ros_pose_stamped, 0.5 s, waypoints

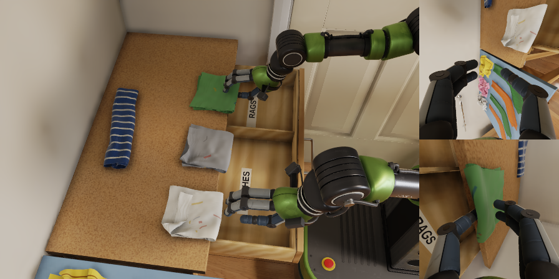R 537 -174 787, 85 0 -53, 53 0 85, 19, tips 0 -19 146, 12 16 147, -12 18 147. L 473 297 961, 85 -1 -53, -53 1 -85, 40, tips 0 29 145, 12 -28 147, -12 -28 146. Base. Camera 464 633 1697, 10 -56 -82, -99 -14 -3
right_pose: {position: {x: 0.5373, y: -0.1736, z: 0.7873}, orientation: {x: 0.619, y: 0.618, z: 0.343, w: 0.343}}
right_gripper: {position: 0.0194}
right_thumb: {thumb_x: 0.0000, thumb_y: -0.0192, thumb_z: 0.1456}
right_index: {index_x: 0.0115, index_y: 0.0162, index_z: 0.1469}
right_middle: {middle_x: -0.0115, middle_y: 0.0184, middle_z: 0.1466}
left_pose: {position: {x: 0.4728, y: 0.2974, z: 0.9613}, orientation: {x: -0.614, y: 0.623, z: -0.344, w: 0.342}}
left_gripper: {position: 0.0399}
left_thumb: {thumb_x: 0.0000, thumb_y: 0.0292, thumb_z: 0.1453}
left_index: {index_x: 0.0115, index_y: -0.0277, index_z: 0.1467}
left_middle: {middle_x: -0.0115, middle_y: -0.0279, middle_z: 0.1464}
base: {forward: 0.0000, left: 0.0000, turn_left: 0.000}

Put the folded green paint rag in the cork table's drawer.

right_pose: {position: {x: 0.5421, y: -0.1739, z: 0.7854}, orientation: {x: 0.619, y: 0.618, z: 0.342, w: 0.343}}
right_gripper: {position: 0.0012}
right_thumb: {thumb_x: 0.0000, thumb_y: -0.0098, thumb_z: 0.1456}
right_index: {index_x: 0.0115, index_y: 0.0052, index_z: 0.1470}
right_middle: {middle_x: -0.0115, middle_y: 0.0092, middle_z: 0.1466}
left_pose: {position: {x: 0.4729, y: 0.2974, z: 0.9612}, orientation: {x: -0.614, y: 0.623, z: -0.344, w: 0.342}}
left_gripper: {position: 0.0402}
left_thumb: {thumb_x: 0.0000, thumb_y: 0.0301, thumb_z: 0.1452}
left_index: {index_x: 0.0115, index_y: -0.0280, index_z: 0.1464}
left_middle: {middle_x: -0.0115, middle_y: -0.0287, middle_z: 0.1464}
